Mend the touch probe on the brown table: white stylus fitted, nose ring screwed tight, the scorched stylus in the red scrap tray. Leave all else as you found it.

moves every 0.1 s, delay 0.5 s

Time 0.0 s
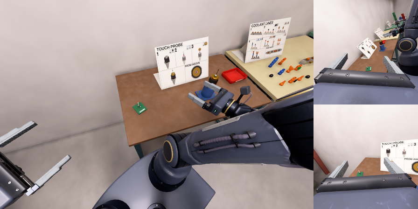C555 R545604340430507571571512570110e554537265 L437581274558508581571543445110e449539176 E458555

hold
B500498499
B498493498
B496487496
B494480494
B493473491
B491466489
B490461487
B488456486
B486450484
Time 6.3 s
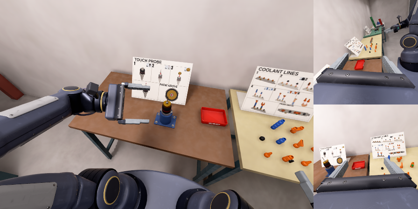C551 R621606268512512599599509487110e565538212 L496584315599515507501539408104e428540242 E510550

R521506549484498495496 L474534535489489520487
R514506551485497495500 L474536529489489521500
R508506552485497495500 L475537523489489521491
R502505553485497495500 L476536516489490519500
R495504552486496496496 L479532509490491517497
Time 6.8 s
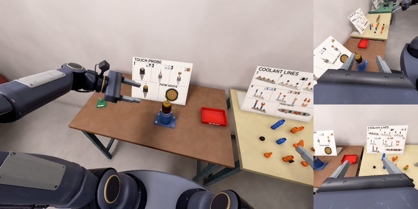C551 R639610291510538592599496491104e574537221 L483598341585551516507519402065e429538258 E510550

R487504552486496496500 L484524504493494513500
R482504551486496496500 L490515501496496508500
R476503547487495497500 L495506499
R470503545487495497496
R465503541487495497500
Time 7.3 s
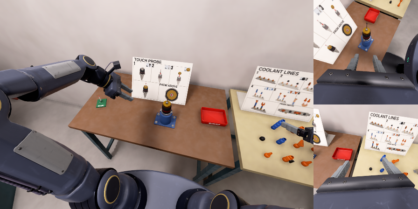C551 R643613318509561578599486500096e583537232 L470617354558580516522503403040e429539272 E510550

R462502538488496498500
R458502534488496499500
R456502529489495499497
R453501526489495499500
R450501523490495499500
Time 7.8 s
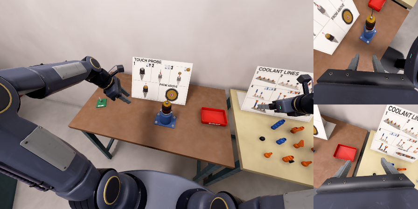C551 R631616344507579561597481513092e588539246 L466623355548586514527500404040e430539276 E510550

R449501519490495499500
R447500516490495499497
R445499513491496500500
R446499509491496500500
R444499506491495500500
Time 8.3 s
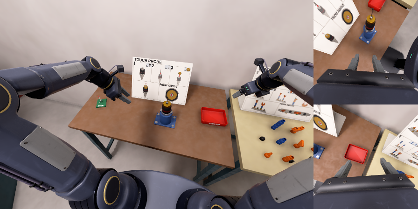C551 R607617361505590543595482526089e584540263 L466623355548586514527500404040e430539276 E510550

R445499503492495500500
R444499501492496501500
R445498498493496501496
R444498496493496501500
R443497494493496500495
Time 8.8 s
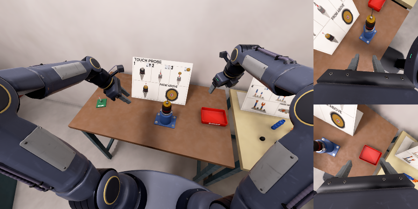C551 R578617369503596527592487536086e574542275 L466623354548586514527500404040e430539276 E510550

R445497493493496500500
R444498492493495501500
R445502492494495501500
R449509492494495501500
R466525494496495501500
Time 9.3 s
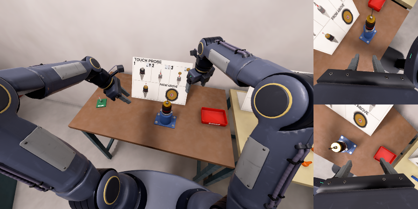C551 R548617368501599513589493545086e562544284 L467623354549586514527500404040e430539276 E510550

R483538497498494501500
R496538498
R500531498500498500500 L501499499
R501519499
R501512499
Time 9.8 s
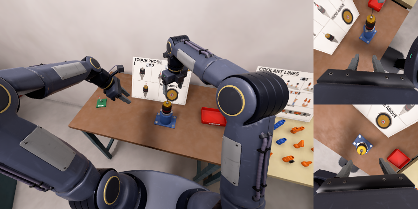C551 R520619364500600501585499553081e548549290 L467623354549586514527500404040e431539276 E510550

hold
R501501499
hold
hold
hold
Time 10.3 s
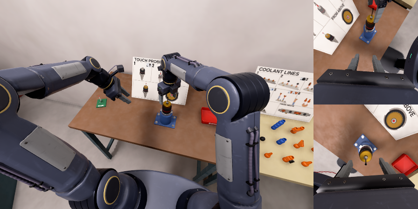C551 R517635364500600500582500557081e545553294 L467623354549586514527500404040e431539276 E510550

hold
hold
hold
R501499498
R502498498 L502499497
R502498498
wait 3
R500504499500501500490 L501499499
R500509499500503500475e493503502
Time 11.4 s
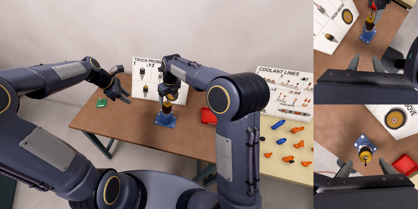C551 R517636364500600500582500557081e545553294 L467623354549586514527500404040e431539275 E510550

R500515500500505500500e488505503
R499519501500506500500e485507504
R500516500e488506503
R500511499e491504502
R501505499e496502501
hold
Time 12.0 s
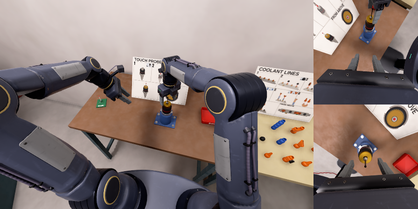C551 R517639364500600500584500555065e544553294 L467623354549586514527500404040e431539275 E510550

hold
R501499499500500500478
hold
hold
hold
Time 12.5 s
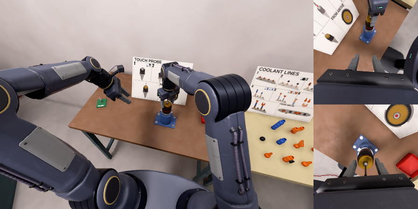C551 R517645364500600500586500551056e538555295 L467623354549586514527500404040e431539275 E510550

R501499499
hold
R501499499501498500500
R501499499500482501500
R501499499500464500500
R501499499500453500500
R501499499500446501500
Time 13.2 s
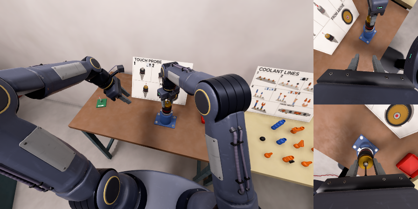C551 R517645364500600500586500551044e538556295 L467623354549586514527500404040e431539275 E510550

R501499499500445501500
R501499499500445500500
R501499498500444500500
R501499498500445500500
R501498498500443500500
